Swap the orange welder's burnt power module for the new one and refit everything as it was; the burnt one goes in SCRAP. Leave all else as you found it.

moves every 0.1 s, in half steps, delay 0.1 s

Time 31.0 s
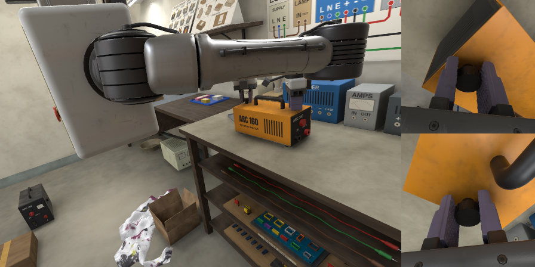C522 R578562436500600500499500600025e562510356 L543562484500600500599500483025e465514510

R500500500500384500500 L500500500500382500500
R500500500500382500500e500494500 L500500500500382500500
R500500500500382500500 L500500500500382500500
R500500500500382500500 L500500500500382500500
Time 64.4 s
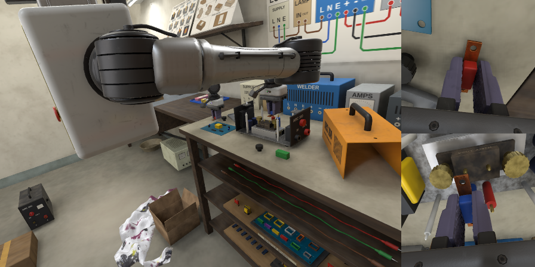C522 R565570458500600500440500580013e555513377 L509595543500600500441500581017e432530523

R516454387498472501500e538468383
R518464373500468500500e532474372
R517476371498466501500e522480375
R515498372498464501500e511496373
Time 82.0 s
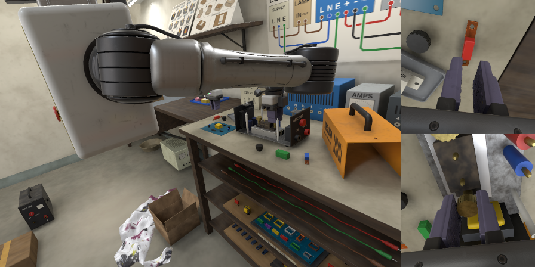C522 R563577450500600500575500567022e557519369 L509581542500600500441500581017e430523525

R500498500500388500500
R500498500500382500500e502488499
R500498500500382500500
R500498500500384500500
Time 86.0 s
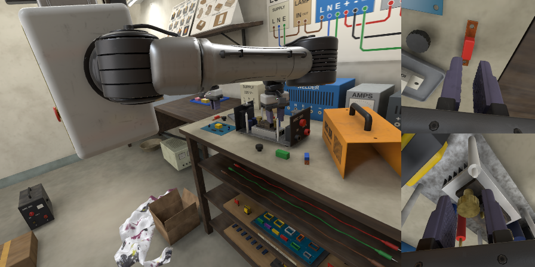C522 R563577450500600500400500510032e558515370 L509581542500600500441500581017e430523526

R500500500500616500500
R500500500500616500500e500502500
R500500500500618500500
R500500500500618500500
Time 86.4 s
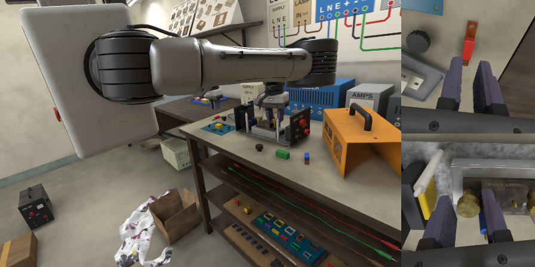C522 R563577450500600500442500581032e558516370 L509581542500600500441500581017e430523526

R500502500500618500500
R500500500500618500500e499504498
R500500500500618500500
R500500500502618499500
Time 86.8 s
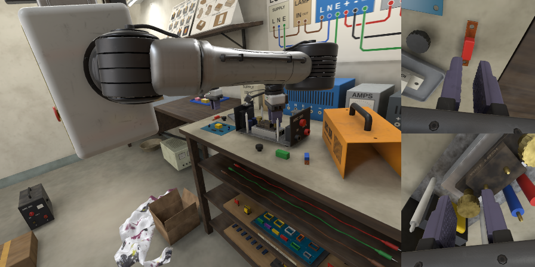C522 R563577450500600500513500599032e558517369 L509581542500600500441500581017e430523526

R500500500500618500500e499508496
R500500500500610500468
R500498500500570500500
R500500500500526500500
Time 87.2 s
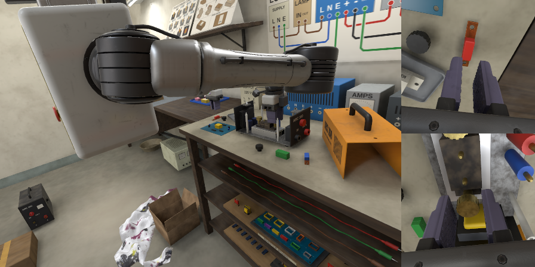C522 R563577450500600500582500557032e557519369 L509581542500600500441500581017e430523526

R500500500
hold
hold
hold
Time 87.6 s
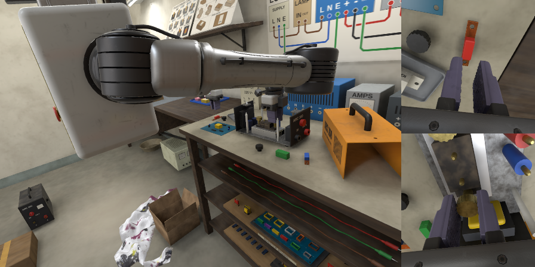C522 R563577450500600500583500556022e557519369 L509581542500600500441500581017e430523526

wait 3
R498500501
hold
hold
R498500501500452500500e501492502
R498500501500404500500
R498500501500384500500
R498500501500384500500e501490502
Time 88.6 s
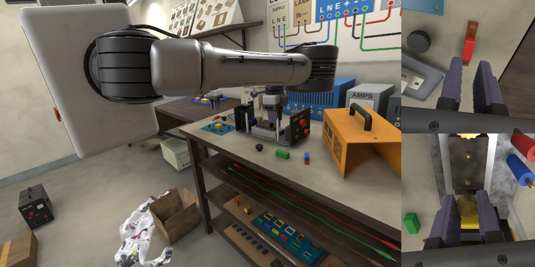C522 R563577450500600500551500586022e557518369 L509581542500600500441500581017e430523526

R498500501500384500500
R498500501500382500500
R498500501500382500500e501492502
R497500500500382500500
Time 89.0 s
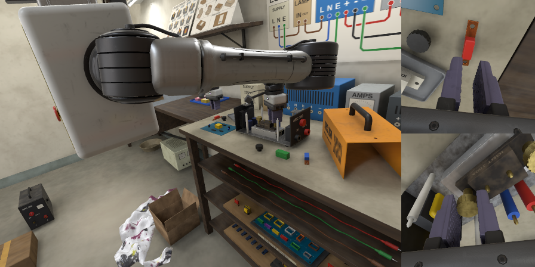C522 R563577450500600500480500598022e558517369 L509581542500600500441500581017e430523526

R497500500500382500500
R497500500500382500500e501492502
R497500500500382500500
R497500500500382500500
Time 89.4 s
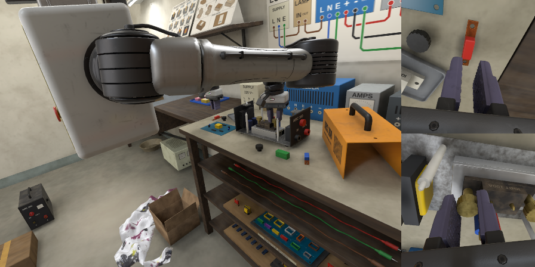C522 R563577450500600500412500548022e558515370 L509581542500600500441500581017e430523526

R499500498500382500500
R499500498500382500500e501492502
R499500498500382500500
R500500500500382500500
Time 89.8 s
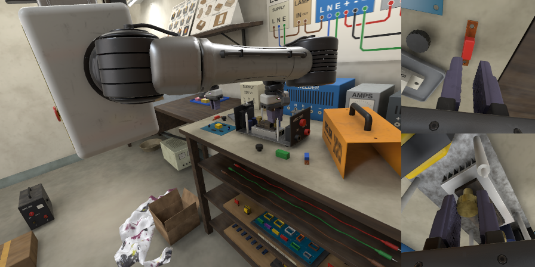C522 R563577450500600500411500455022e558514370 L509581543500600500441500581017e430523525

R500500500499382498500e500494500
R500500500499382498500
R500500500500384500500
R500500500500384500500e501494504
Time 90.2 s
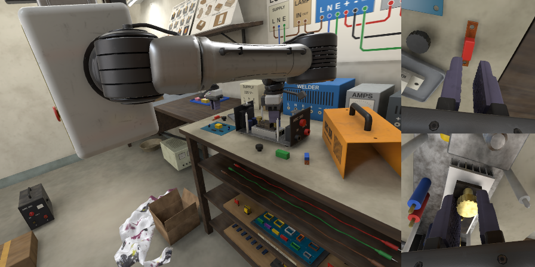C522 R563577450500600500476500403022e558514370 L509581542500600500441500581017e430523525

R500500500500382500500
R500500500500382500500
R500500500500384500500e500498500
R500500500500390500510
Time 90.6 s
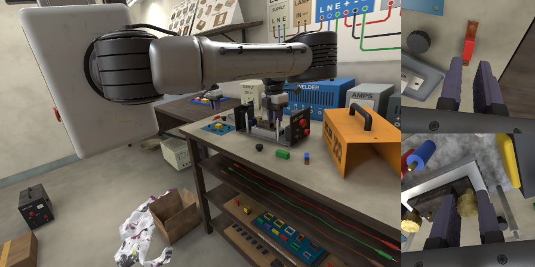C522 R563577450500600500557500418022e558513370 L509581542500600500441500581017e430523526

R501500502500430500500
R500500503500472500500
R498500501
R500500500500508500500
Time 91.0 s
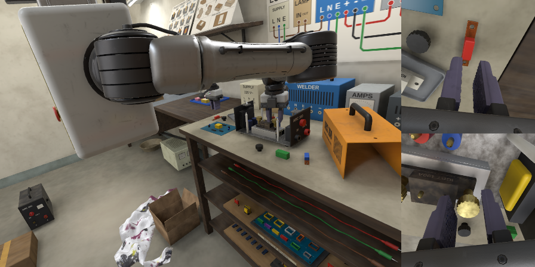C522 R563577450500600500586500449032e558513370 L509581542500600500441500581017e430523526

R502500499500548500500e500496497
R502500499500592500500
R500500500500614500500
R500502500500618500500e500502500
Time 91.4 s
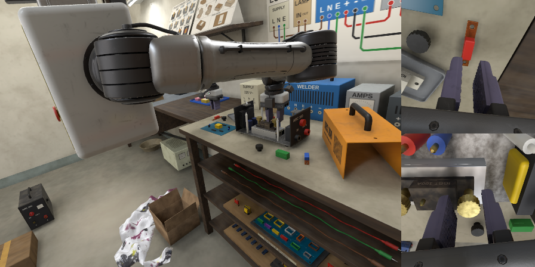C522 R563577450500600500564500423032e558512370 L509581542500600500441500581017e430523526

R500500500500618500500
R500498500500616500500
R500500500500618500500e500502500
R500500500500618500500
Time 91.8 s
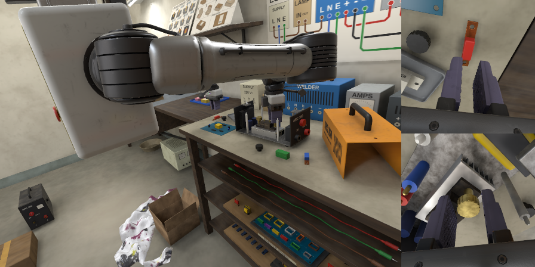C522 R563577450500600500474500404032e558513370 L509581542500600500441500581017e430523526

R500500500500618500500
R500500500500618500500e500502503
R500500500500618500500
R500500500500618500500
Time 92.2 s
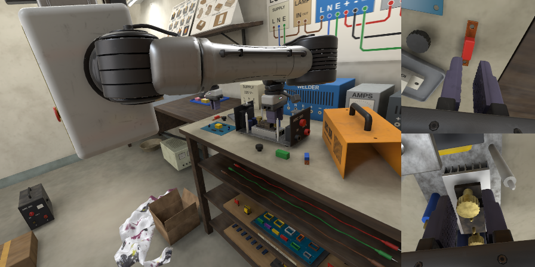C522 R563577450500600500410500457032e558514370 L509581542500600500441500581017e430523526

R499502498500616500500e500504500
R500500500500616500500
R500498500500618500500
R500500500500618500500e499506496
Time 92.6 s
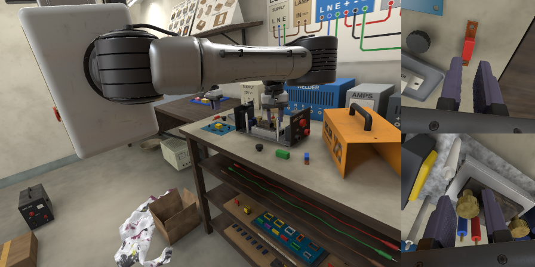C522 R563577450500600500408500540032e558515370 L509581542500600500441500581017e430523526

R500502500500618500500
R500500500500618500500e499506498
R498500501500618500500
R500500500500616500500e500502500
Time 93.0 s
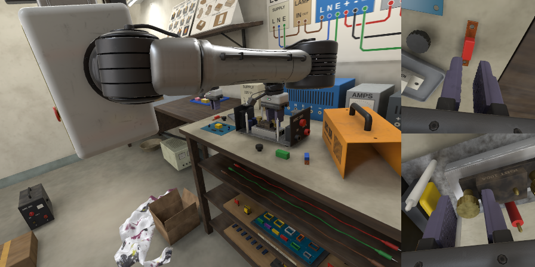C522 R563577450500600500471500596032e558517369 L509581542500600500441500581017e430523526

R500500500500618500500
R500498500502618499500
R500500500502618499500e499508496
R500502500500608500468
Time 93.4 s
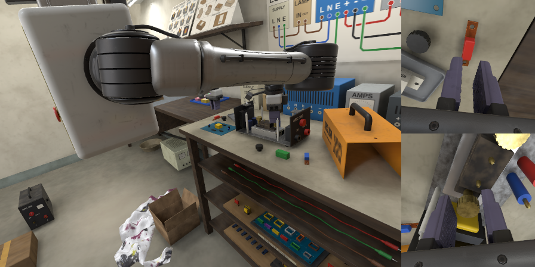C522 R563577450500600500553500585032e557518369 L509581542500600500441500581017e430523526

R500500500500570500500
hold
R500500500500504500500
hold
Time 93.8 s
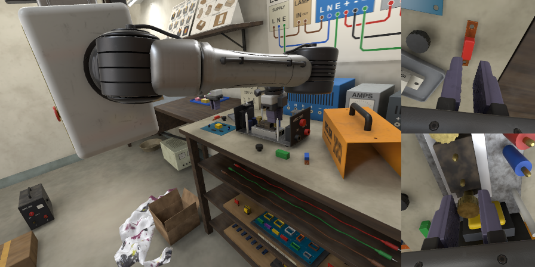C522 R563577450500600500583500556023e557519369 L509581543500600500441500581017e430523526

hold
R500500500500492500500
R500500500500452500500e501494502
R500500500500410500500
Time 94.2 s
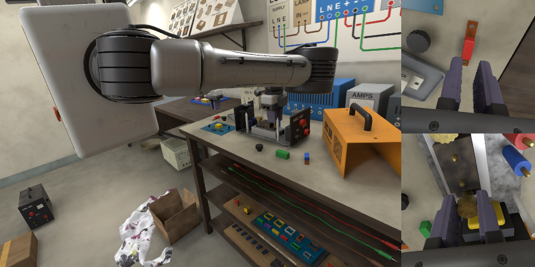C522 R563577450500600500580500560022e557519369 L509581542500600500441500581017e430523525

R500500500500388500500e502490499
R500500500500384500500
R500500500500382500500
R500500500500382500500e502490499
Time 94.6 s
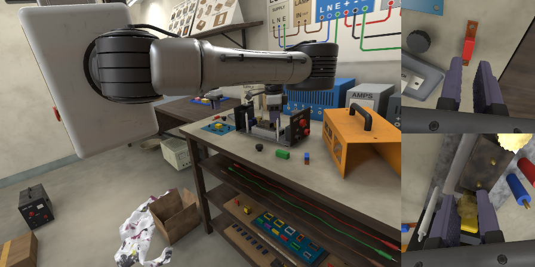C522 R563577450500600500522500598022e558517369 L509581542500600500441500581017e430523526

R500500500500382500500
R500500500500382500500
R501500502500384500500e501490504
R501500502500382500500
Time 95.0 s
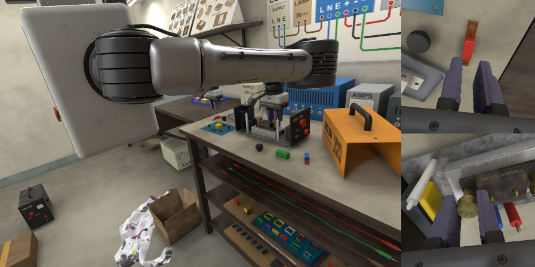C522 R563577450500600500440500580022e558516369 L509581542500600500441500581017e430523526

R501500502500382500500
R500500503500382500500
R500500503500382500500e500494503
R498500501500382500500
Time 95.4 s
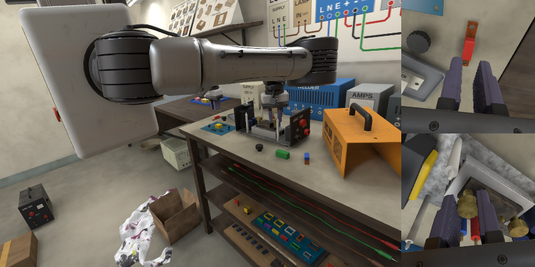C522 R563577449500600500400500497022e558514370 L509581542500600500441500581017e430523526

R498500501500382500500
R498500501500382500500e500494500
R498500501500382500500
R498500501500382500500
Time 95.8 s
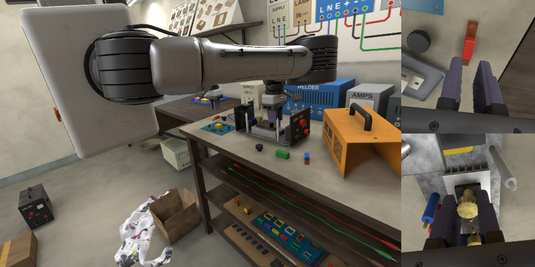C522 R563577450500600500429500429022e558514370 L509581542500600500441500581017e430523526

R498500501500382500500e500494500
R498500501500384500500
R498500501500382500500
R497500500500382500500e500494497
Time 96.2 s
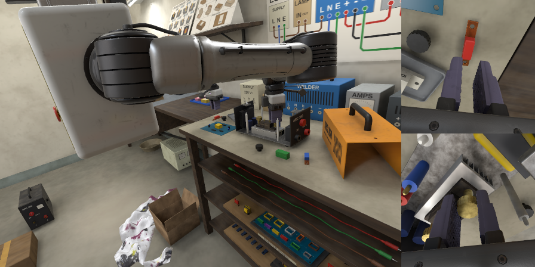C522 R563577450500600500518500402022e558513370 L509581542500600500441500581017e430523526

R497500500500382500500
R497500500500390500500
R500496500500430500500
R500492500501474502500
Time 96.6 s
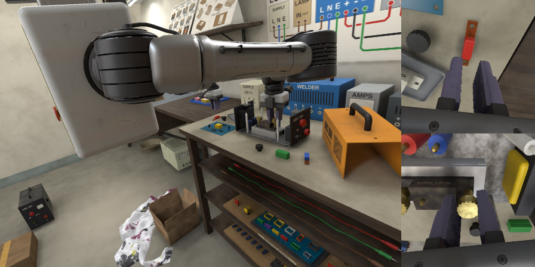C522 R563577450501600500583499445022e558512370 L509581542500600500441500581017e430523525

hold
hold
hold
R500480500 L511492482500526500515
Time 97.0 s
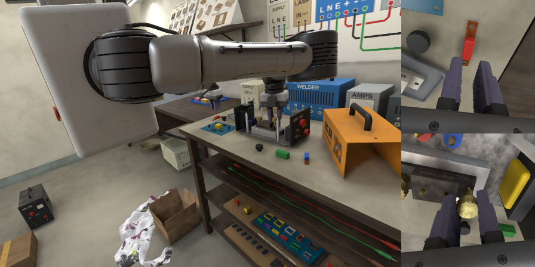C522 R563576450500600500586500449022e558512370 L509581542500600500441500581017e430523525

R500458497500502500500e505472494 L522482462500554500500
R500436483500516500500e511456482 L532474442500576500500
R503426463500534500500 L536470434500590500500
R504434435500556500500 L540468429500598500500
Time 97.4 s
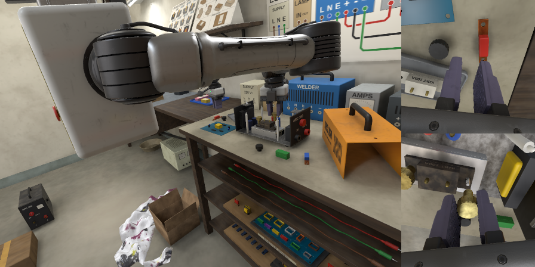C522 R563566448500600501581500442022e560505365 L514577534500600500479500598027e434521525

R506450414498574501500 L541468428500600500500e536480491
R505466402498586501500 L540468426500600500500
R504476400498590501500 L540466429500598500500
R503496399498592501500e506492404 L538468430500598500500
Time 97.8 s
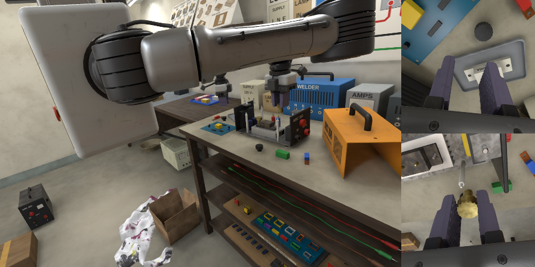C522 R564556430500600500539500408022e564500346 L523570518500600500550500587032e442518523

R504518398500590500500e501502403 L537468428500598500500
R506546396500590500500e495516402 L538468430500598500500
R504564398498592501500 L540468429500600500500
R503572399500592503500 L540468429500600500500e551480475
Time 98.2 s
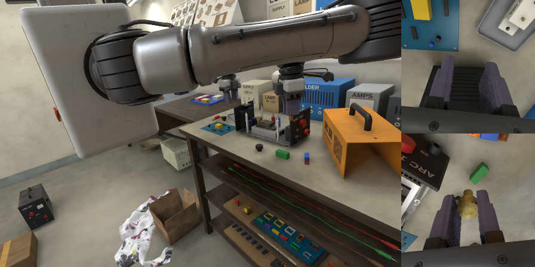C522 R565560411501600500482500402022e564501330 L530564505500600500591500540032e449516520

R504574400500590500500 L540470429500598500500e550476473
R506576404500590500500 L538478430500598500500
R503576413500584500500 L538488430500600500500
R503570443500552500500 L538498430500598500500
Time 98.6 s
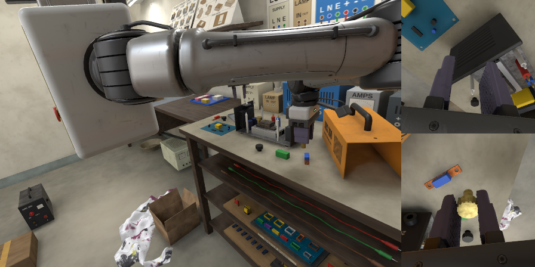C522 R566577387500600500420500440022e558510307 L539558488500600500592500461032e463511512

R501562474 L539504432500598500500
R501544494500502500500 L540518433500598500500
R501526502 L537532433500594500500e550506453
R500512500 L531538440500580500500
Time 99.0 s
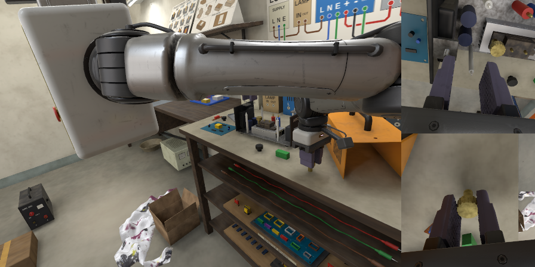C522 R566589382500600500412500453022e557514306 L547560474500600500543500410032e473513503

L524532455502562499500
L513520478500534500500
L504506492500512500500
hold
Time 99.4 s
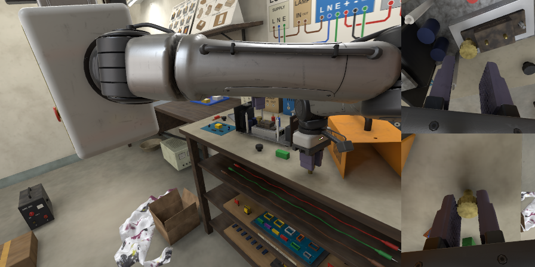C522 R566590382500600500412500453022e557514306 L552566466500600500507500400032e477514498

hold
hold
hold
L498500501
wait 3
R498502501500500500510 L498516501
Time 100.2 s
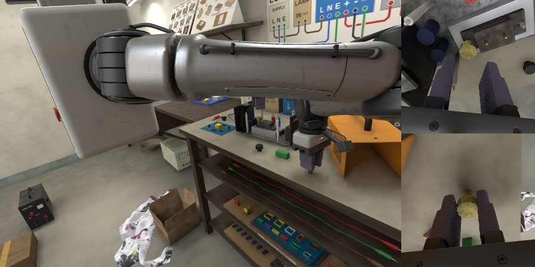C522 R566590382500600500412500453022e557514306 L551566466500600500507500400032e477514499

L498532501
L498542501
L499540498
L499536498
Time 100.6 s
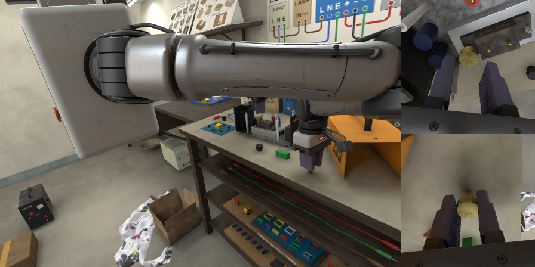C522 R566590382500600500412500453031e557514306 L551572466500600500507500400032e477518498

L502528499500500500468
L503516500
L500506500
hold
